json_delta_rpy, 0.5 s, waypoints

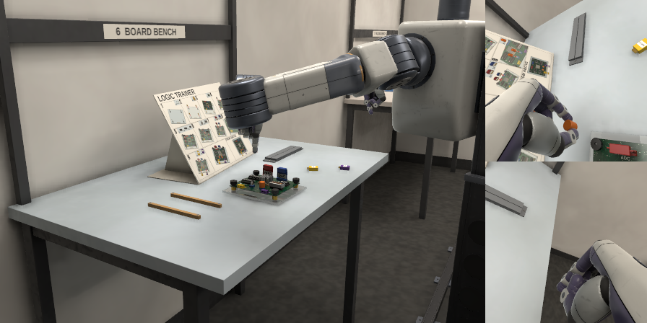R 470 -310 164, 0 0 -100, 100 0 0, 0, tips 21 44 80, 17 48 125, 6 44 74, -10 40 66, -23 39 60. L 506 236 104, 0 0 -100, -73 69 0, 3, tips 16 -35 124, 16 -60 126, 7 -45 63, -10 -41 56, -22 -41 51. Base. Camera -503 1125 433, 74 -62 -27, -64 -77 0

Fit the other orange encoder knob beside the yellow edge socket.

{"right": {"position": {"x": -0.4, "y": 0.2, "z": 0.2}, "rotation": {"roll": -0.1, "pitch": 0.0, "yaw": 0.0}, "thumb": {"thumb_x": 0.0, "thumb_y": 0.1, "thumb_z": -0.1}, "index": {"index_x": -0.7, "index_y": 0.4, "index_z": 0.3}, "middle": {"middle_x": 0.1, "middle_y": 0.1, "middle_z": 0.1}, "ring": {"ring_x": 0.0, "ring_y": 0.0, "ring_z": 0.7}, "little": {"little_x": 0.0, "little_y": -0.3, "little_z": 0.2}}, "left": {"position": {"x": -84.1, "y": 85.6, "z": -14.9}, "rotation": {"roll": 0.0, "pitch": 0.5, "yaw": -1.2}, "grip": 0.00, "thumb": {"thumb_x": 1.3, "thumb_y": -10.7, "thumb_z": -3.1}, "index": {"index_x": 1.5, "index_y": 10.3, "index_z": -3.2}, "middle": {"middle_x": 0.0, "middle_y": -0.1, "middle_z": -0.1}, "ring": {"ring_x": -0.1, "ring_y": -1.1, "ring_z": -0.5}, "little": {"little_x": 0.4, "little_y": -0.1, "little_z": -0.2}}, "base": {"forward": 0.0, "left": 0.1, "turn_left": 0.0}}
